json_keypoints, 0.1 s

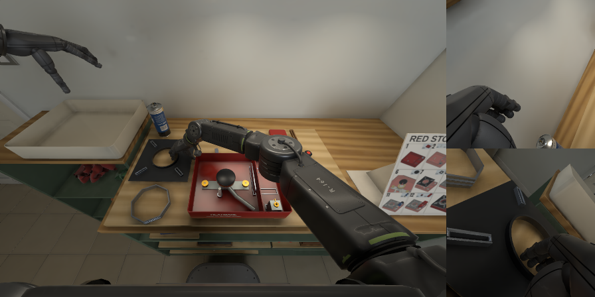R 551 180 36, 9 0 -100, 2 100 0, 81, tips 12 -9 103, 18 88 105, 3 88 106, -10 88 102, -24 87 87. L 523 362 407, 26 -16 -95, -81 50 -31, 81, tips 13 10 103, 18 -89 104, 3 -90 105, -11 -90 102, -24 -88 86. Base. Head 0 48. Camera 133 3 566, 67 0 -74, 0 -100 0
{"right": {"points": [540.0, 180.4, 155.5, 549.7, 130.1, 35.9, 551.4, 230.7, 36.0], "thumb": [12.3, -9.0, 103.5], "index": [18.0, 87.6, 104.6], "middle": [3.1, 88.0, 105.6], "ring": [-10.4, 88.5, 101.9], "little": [-24.0, 86.6, 86.5]}, "left": {"points": [491.6, 381.5, 521.3, 482.0, 387.1, 391.7, 563.2, 336.4, 422.5], "thumb": [12.6, 10.3, 103.3], "index": [17.7, -89.0, 104.3], "middle": [3.3, -89.5, 105.2], "ring": [-10.6, -90.1, 102.1], "little": [-23.6, -87.9, 85.7]}, "base": [0.0, 0.0, 0.000], "head": [-0.001, 0.836]}

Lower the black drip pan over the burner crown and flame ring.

{"right": {"points": [540.1, 180.3, 155.5, 549.8, 131.4, 35.9, 551.5, 229.3, 36.1], "thumb": [12.3, -5.0, 104.5], "index": [18.0, 81.6, 105.6], "middle": [3.1, 85.0, 105.6], "ring": [-10.4, 84.0, 101.9], "little": [-23.0, 83.6, 88.0]}, "left": {"points": [491.6, 381.6, 521.2, 482.1, 387.2, 391.5, 563.3, 336.5, 422.5]}}
